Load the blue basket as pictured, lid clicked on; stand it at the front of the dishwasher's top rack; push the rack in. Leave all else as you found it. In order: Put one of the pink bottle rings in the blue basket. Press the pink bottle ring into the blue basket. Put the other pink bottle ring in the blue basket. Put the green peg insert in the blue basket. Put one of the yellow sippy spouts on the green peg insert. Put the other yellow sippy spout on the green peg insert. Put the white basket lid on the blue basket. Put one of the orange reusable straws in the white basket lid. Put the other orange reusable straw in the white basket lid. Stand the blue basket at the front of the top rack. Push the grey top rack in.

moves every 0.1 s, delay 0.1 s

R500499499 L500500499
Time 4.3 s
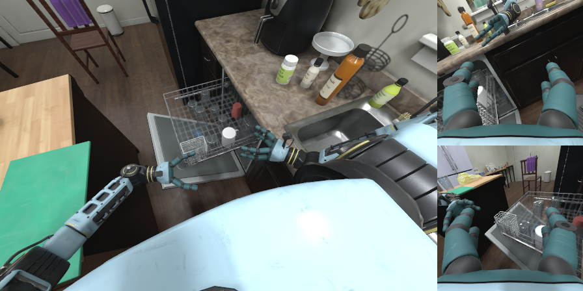C562 R534626324415516549552519584112t519434631i519566631m481566631r481434631e615550292 L477641299599509513509537407112t519566631i519434631m481434631r481566631e405601226 E476561

E507498
E524494
E550488
E579481
E608474
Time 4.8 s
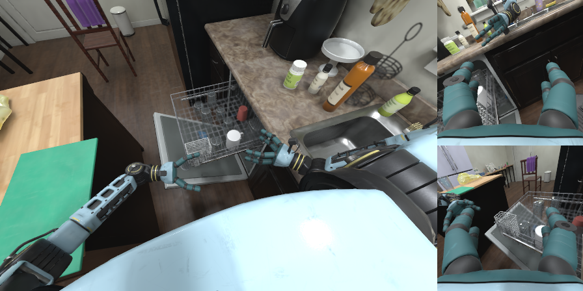C560 R541626321419516556558519579112t519434631i519566631m481566631r481434631e620550283 L483641301599509505501537407112t519566631i519434631m481434631r481566631e404602233 E481560

L499499499 E632468
E652464
E665461
E671459
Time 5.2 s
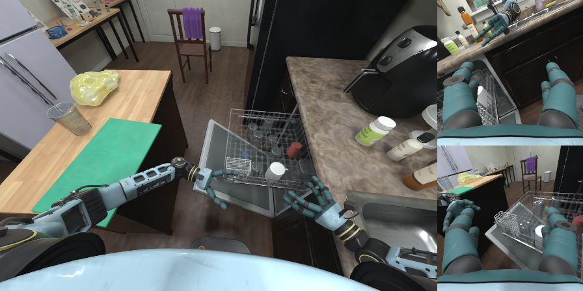C553 R579629289456516588589519541112t519434631i519566631m481566631r481434631e629552217 L518643300589509456456537418112t519566631i519434631m481434631r481566631e417604279 E510553

E671459
E663461
E649465
E628469
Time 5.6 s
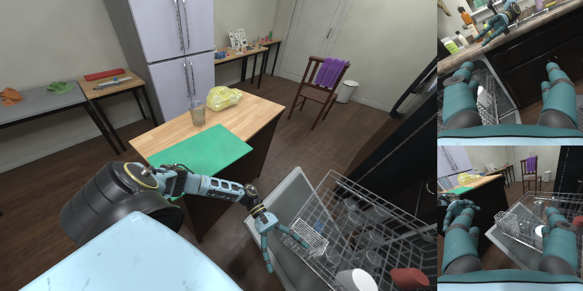C543 R598632222526516595594519472112t519434631i519566631m481566631r481434631e589555135 L559647270538509408413537468112t519566631i519434631m481434631r481566631e470607321 E551543

E603475
E573482
E542490
R499500501
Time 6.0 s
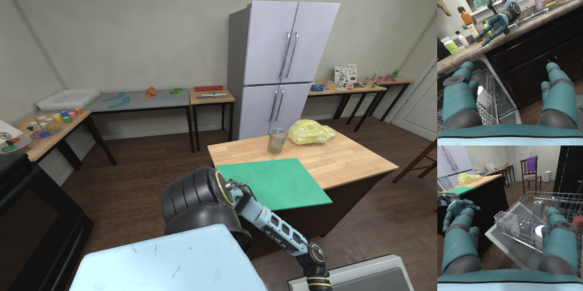C537 R584635177567516572570519431112t519434631i519566631m481566631r481434631e535558104 L572649237491509401408537512112t519566631i519434631m481434631r481566631e517610325 E579536

hold
hold
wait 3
R499498501 L499499501
R499493501e500494500 L499494501e500494500
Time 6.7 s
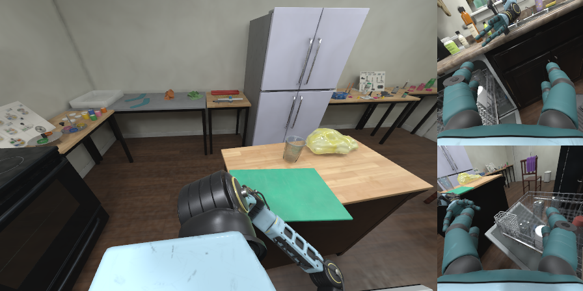C536 R580635172572516568565519426112t519434631i519566631m481566631r481434631e526559102 L573650233484509402409537518112t519566631i519434631m481434631r481566631e523610323 E583535

R499485501e500486500 L499486501e500486500
R499476500e500477500 L499476500e500478500
R498470500e500471500 L499470500e500473502
R498469500e501469500 L498468500e500472502
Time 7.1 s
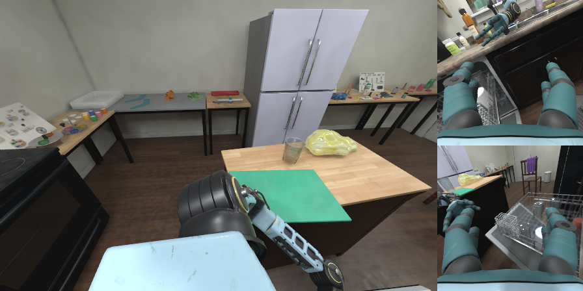C536 R580635172572516568565519426112t519434631i519566631m481566631r481434631e526558102 L572649233484509402409537518112t519566631i519434631m481434631r481566631e523610323 E583535

R499471501e501471500 L499470501e500473501
R499476501e500477500 L499476501e500475498
R499485501e499486500 L499485501e501481496
hold
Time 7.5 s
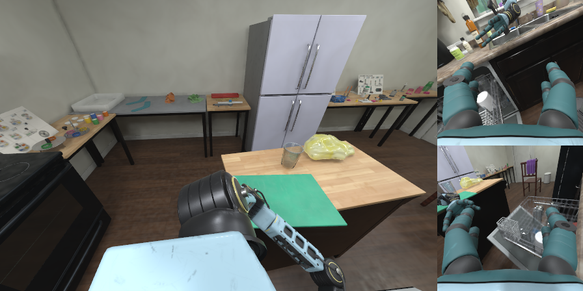C536 R580634172572516568565519426112t519434631i519566631m481566631r481434631e526557102 L573648233484509402409537518112t519566631i519434631m481434631r481566631e523610324 E583535

hold
hold
hold
hold
L500498499499499499500
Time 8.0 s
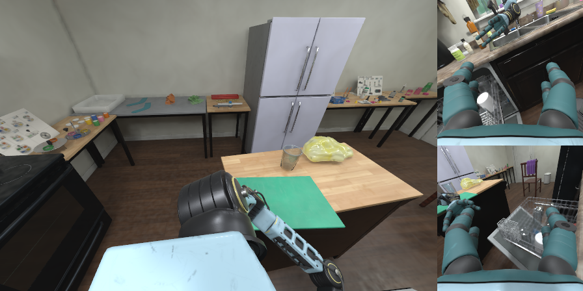C536 R580635172572516568565519426112t519434631i519566631m481566631r481434631e526559102 L572650233484509402409537518112t519566631i519434631m481434631r481566631e523610323 E583535

L504495493498496497500
L510489484495492495500
L518481476492486492500
L527472469490480489500e492511488
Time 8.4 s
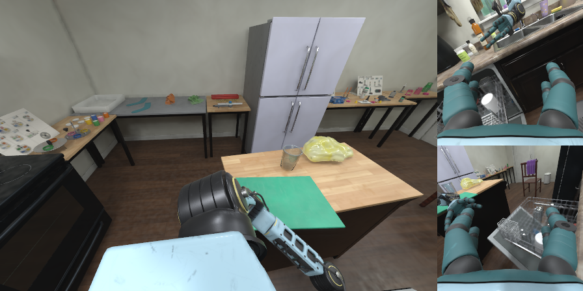C536 R580635172572516568565519426112t519434631i519566631m481566631r481434631e526559102 L575648229490507401409540512112t519566631i519434631m481434631r481566631e523611322 E583535

L535464466488473487500e489514485
L544457468488466487500e485516482
L550453476489460490500e480518478
L554452489492455493500e475519474
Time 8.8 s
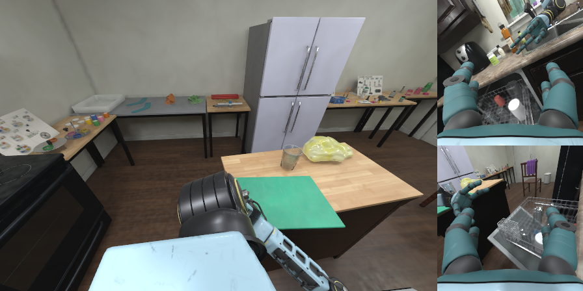C536 R580635172572516568565519426112t519434631i519566631m481566631r481434631e526558102 L588635218521493402418553478112t519566631i519434631m481434631r481566631e520615318 E583535

L554457504495451499500e471519471
R499499501 L551467521500449506500e467518468
L543482535505450514500e464517464
L530498547509454522500e461515462
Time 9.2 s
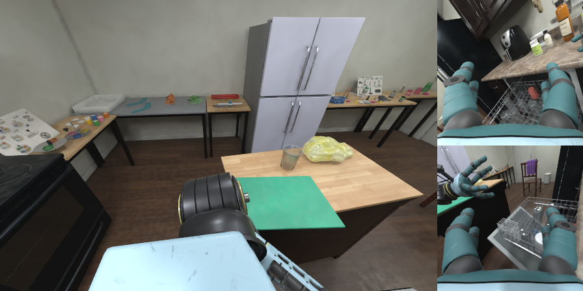C536 R580635172572516568565519426112t519434631i519566631m481566631r481434631e526559103 L608621220569489428442552437112t519566631i519434631m481434631r481566631e512621309 E583535

L513514554512461530500e459512460
L496526558512468537500e460508460
L486530563507473542500e469505465
L482526570499473544500e482503473
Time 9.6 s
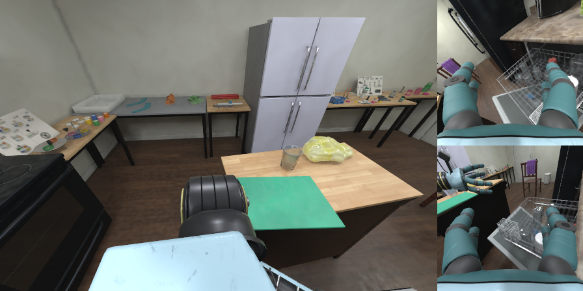C536 R580635172572516568565519426112t519434631i519566631m481566631r481434631e526559103 L613627239590525465457544421112t519566631i519434631m481434631r481566631e500625298 E583535

L479519573492472543500e494502481
L474513570489471540500e501501487
L467509562489472537500e504500490
L462506552490474533500e505500492
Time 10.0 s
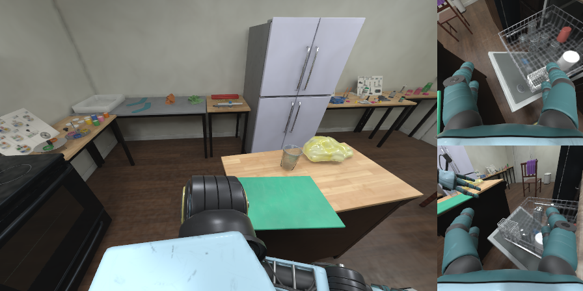C536 R580635172572516568565519426112t519434631i519566631m481566631r481434631e526558103 L606634263576564487469517406112t519566631i519434631m481434631r481566631e495626292 E583535

L461503542491478529500e505501493
L463501533492481525500e505501494
L467499525494485520500e505501496
L474499518495489515500e505500497
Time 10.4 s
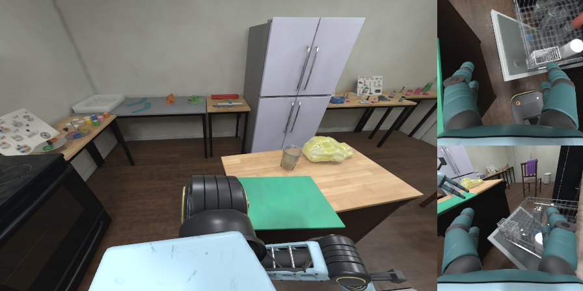C536 R580635172572516568565519426112t519434631i519566631m481566631r481434631e526559103 L593636277554584494491499400112t519566631i519434631m481434631r481566631e496626289 E583535

L483499511497493510500
L491499506
hold
hold
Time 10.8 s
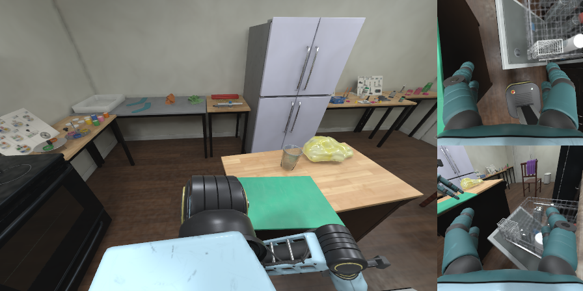C536 R580635172572516568565519426112t519434631i519566631m481566631r481434631e526558102 L587636280545589495499495400112t519566631i519434631m481434631r481566631e497626288 E583535

hold
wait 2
L497499502
hold
hold
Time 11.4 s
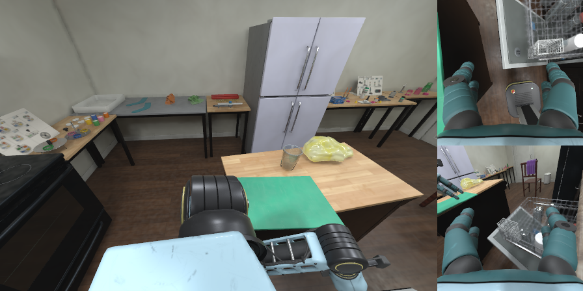C536 R580635172572516568565519426112t519434631i519566631m481566631r481434631e526558102 L587636280545589495499495400112t519566631i519434631m481434631r481566631e497626288 E583535

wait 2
R499500502
R498501508500498500500 L499500501
R497504519500495502500
R495507535501491503500
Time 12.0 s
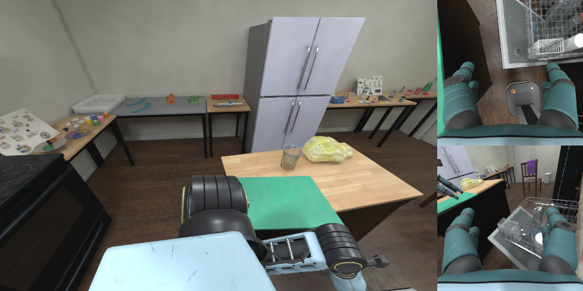C536 R580635172572516568565519427112t519434631i519566631m481566631r481434631e526559102 L587636280545589495499495400112t519566631i519434631m481434631r481566631e497626289 E583535

R493510551501487505500
R491511564500484505500
R490510575498481504500
R490507581495480502500e495552513
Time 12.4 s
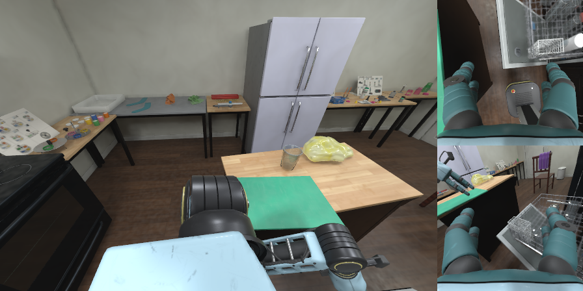C536 R578639187562518577573523436112t519434631i519566631m481566631r481434631e526567103 L587636280545589495499495400112t519566631i519434631m481434631r481566631e497626289 E583535

R494502583492480500500e493558519
R500498579488483499500e491561525
R510494571485488497500e492562532
R522490559482494496500e491562540
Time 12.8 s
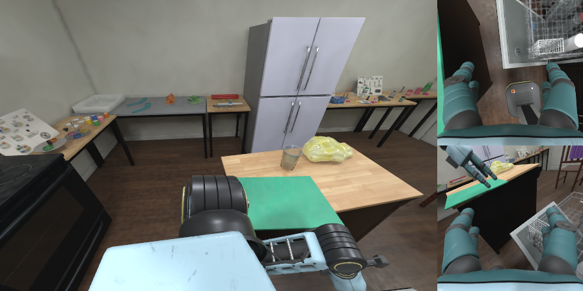C536 R575641215543524587586519452112t519434631i519566631m481566631r481434631e524587109 L587636280545589495499495400112t519566631i519434631m481434631r481566631e497626289 E583535

R534486543479501496500e490560547
R544483525478509498500e489557554
R549483504477517501500e488552559
R550484485478524506500e487545564
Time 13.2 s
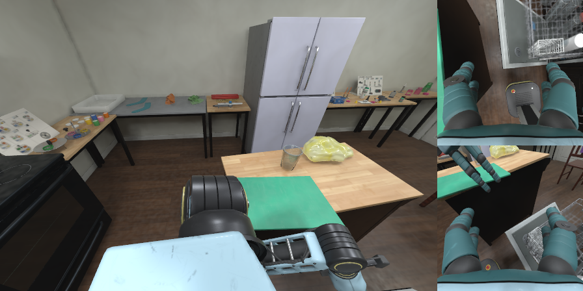C536 R585638232542541581588505452112t519434631i519566631m481566631r481434631e521607123 L587636280545589495499495400112t519566631i519434631m481434631r481566631e497626288 E583535

R544487467479529511500e486538567
R534491455481532515500e487531567
R521496448484533519500e489524565
R507500447487532522500e491518561
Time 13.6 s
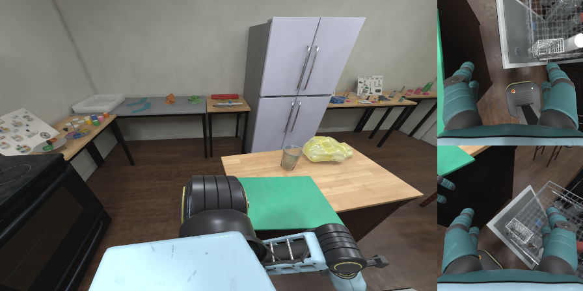C536 R601633223556562554570498429112t519434631i519566631m481566631r481434631e516621144 L587636280545589495499495400112t519566631i519434631m481434631r481566631e497626288 E583535

R496503451490530523500e493512555
R487506458493526523500e495507548
R484506467495522520500e496503539
R484505477497516516500e498501529
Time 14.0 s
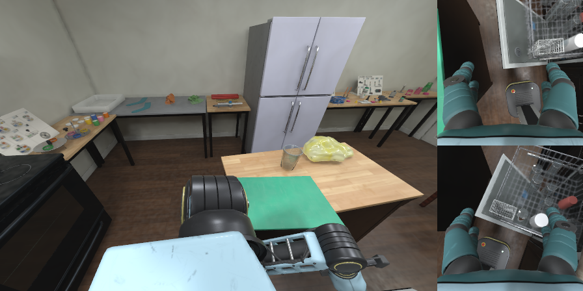C536 R602634206552581526542503409112t519434631i519566631m481566631r481434631e513626162 L587636280545589495499495400112t519566631i519434631m481434631r481566631e497626288 E583535

R487503486498511511500e500501519
R492502493e501501510
Re502500504
hold
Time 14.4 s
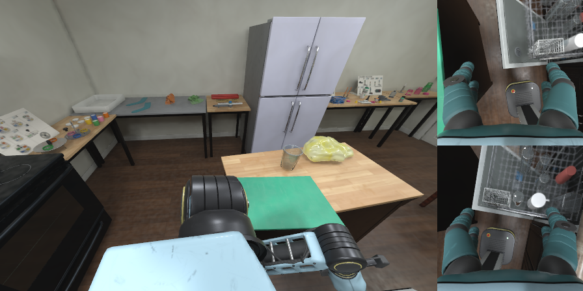C536 R598636200542589518528506404112t519434631i519566631m481566631r481434631e512626170 L587636280545589495499495400112t519566631i519434631m481434631r481566631e497626288 E583535

hold
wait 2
R498499499
hold
hold
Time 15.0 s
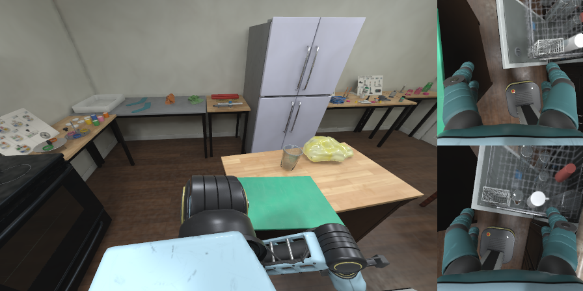C536 R597636199542589517527505404112t519434631i519566631m481566631r481434631e512626170 L587636280545589495499495400112t519566631i519434631m481434631r481566631e497626288 E583535

hold
hold
E488502
E465505
E433509
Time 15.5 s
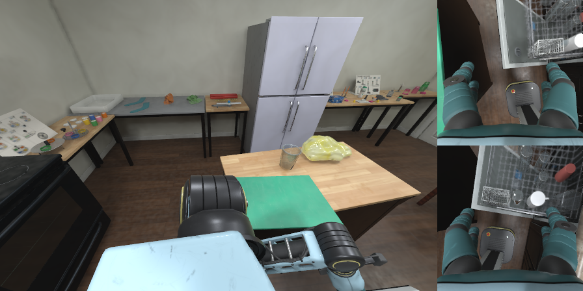C536 R598636201541589518529505404112t519434631i519566631m481566631r481434631e513626170 L585636282545589496501495400112t519566631i519434631m481434631r481566631e495626288 E582536

E402514
E374517
E354520
E342522
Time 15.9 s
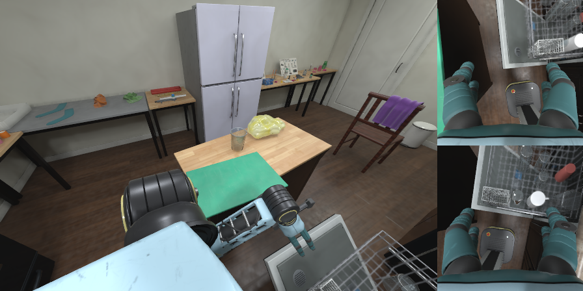C539 R600635243531589533565505424112t519434631i519566631m481566631r481434631e535625180 L556634311543589514541495409112t519566631i519434631m481434631r481566631e472625281 E558539

E340522
E348521
E365519
E390515
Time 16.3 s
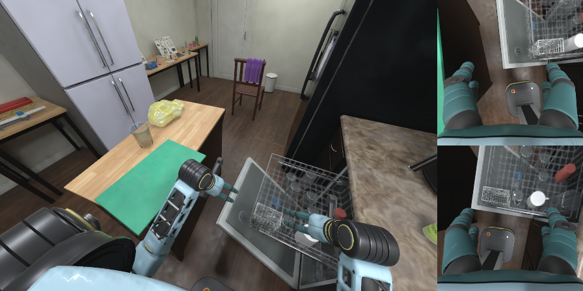C545 R571633301504589545598505481112t519434631i519566631m481566631r481434631e558623211 L493632328525589538589495454112t519566631i519434631m481434631r481566631e446623251 E520544

E422511
E455506
hold
hold
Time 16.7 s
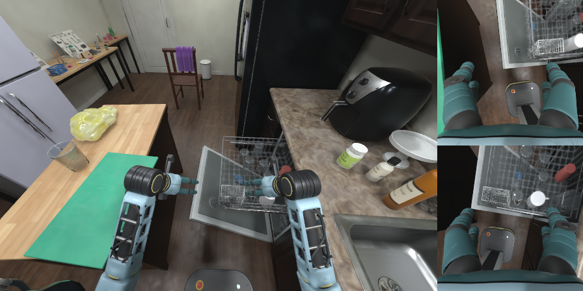C547 R543632320489589544599505513112t519434631i519566631m481566631r481434631e561622231 L462632320511589544599495485112t519566631i519434631m481434631r481566631e442622232 E501547

hold
hold
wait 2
B499501501
B495503504
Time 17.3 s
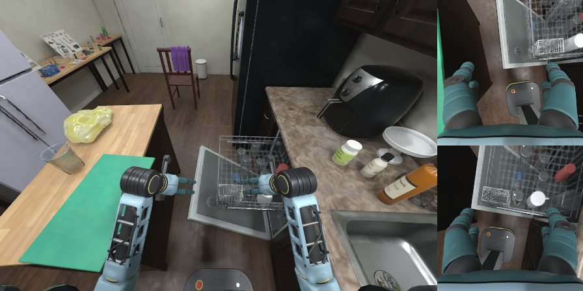C547 R542632320489589544599505515112t519434631i519566631m481566631r481434631e561622232 L461632320510589544599495487112t519566631i519434631m481434631r481566631e442622232 E500547

B489507510
B482512517
B475517523
B467521529
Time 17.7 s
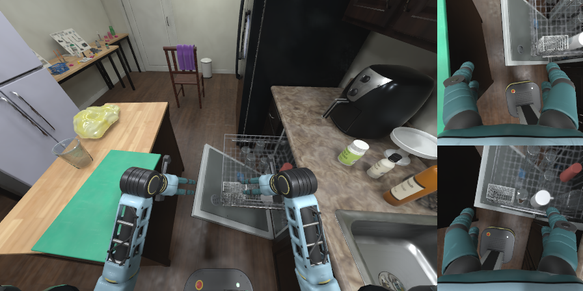C548 R542632320488589543599506515112t519434631i519566631m481566631r481434631e561621231 L460631319510589544599495487112t519566631i519434631m481434631r481566631e442621232 E500547

B461525535
B456528541
B451530545
B446533548
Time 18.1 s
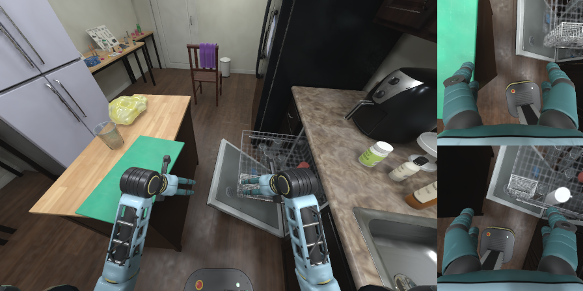C547 R542632320489589544599505515112t519434631i519566631m481566631r481434631e563622233 L460631319510589544599495487112t519566631i519434631m481434631r481566631e443622234 E500547

B443535551
B440537554
B439537555
B438538555
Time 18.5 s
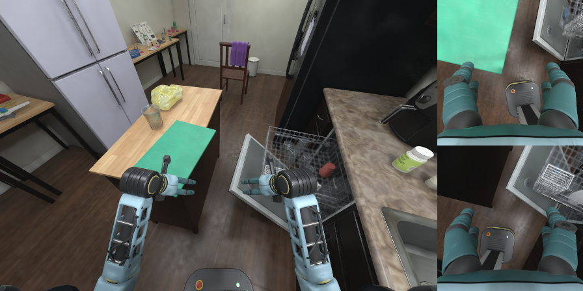C547 R542632320489589544599505515112t519434631i519566631m481566631r481434631e564622233 L461631319511589544599495487112t519566631i519434631m481434631r481566631e444622235 E500547

B438538555
B439537555
B441535553
B444534550
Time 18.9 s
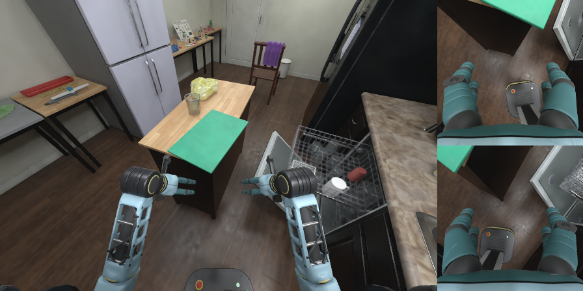C547 R542632320489589544599505515112t519434631i519566631m481566631r481434631e564622234 L461632320511589544599495487112t519566631i519434631m481434631r481566631e445622236 E500547

B448532547
B453530543
B458527538
B464523533
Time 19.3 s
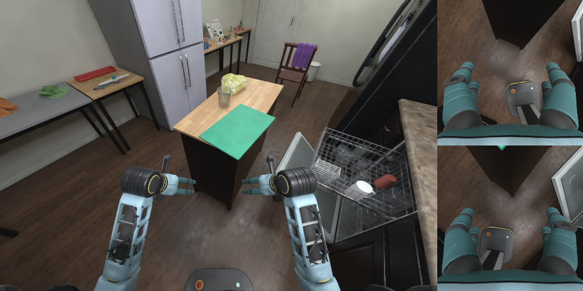C547 R542632321489589544599505515112t519434631i519566631m481566631r481434631e563622234 L461631320511589544599495487112t519566631i519434631m481434631r481566631e444622235 E500547

B471519527
B477515521
B484510514
B492505508
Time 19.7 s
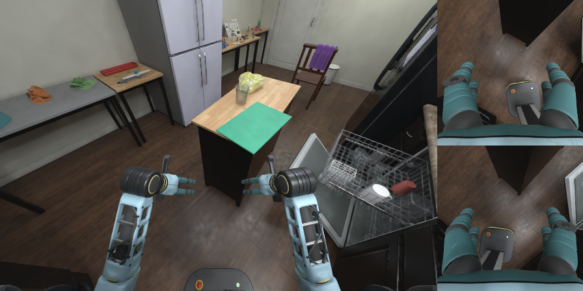C547 R542632321489589544599505515112t519434631i519566631m481566631r481434631e562622233 L461631320511589544599495487112t519566631i519434631m481434631r481566631e443622234 E500547

B499502503
B504503502
B509507503
B515511505
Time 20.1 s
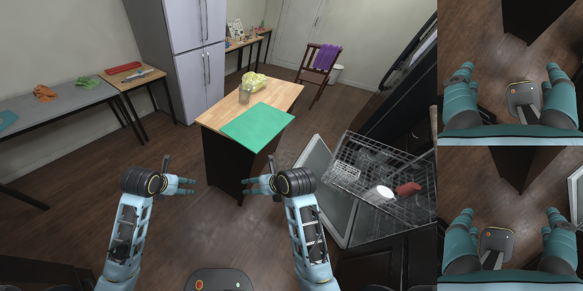C547 R542632321488589544599505515112t519434631i519566631m481566631r481434631e561622232 L460631320510589544599495487112t519566631i519434631m481434631r481566631e441622232 E500547

B520515507
B524519509
B528523511
B533526513
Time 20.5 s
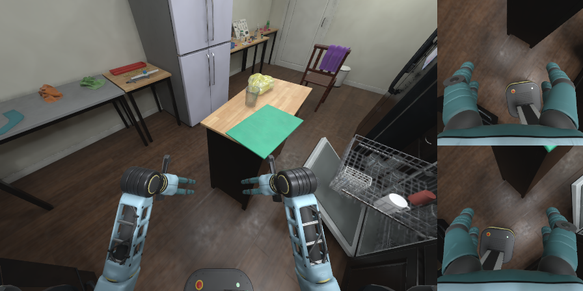C547 R542632321489589544599505515112t519434631i519566631m481566631r481434631e562622231 L460631320510589544599495487112t519566631i519434631m481434631r481566631e442622231 E500547

B537529514
B541532515
B544534517
B547537519
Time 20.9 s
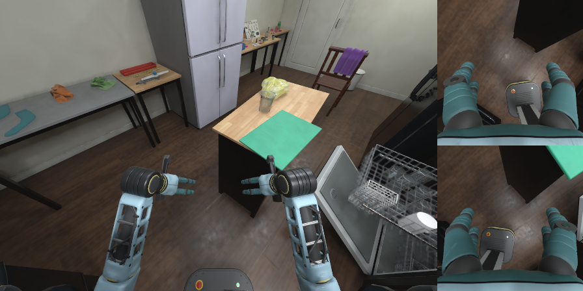C547 R542632321488589544599505515112t519434631i519566631m481566631r481434631e562622230 L460631320510589544599495487112t519566631i519434631m481434631r481566631e443622230 E500547

B550540520
B553542520
B555543521
B557545522
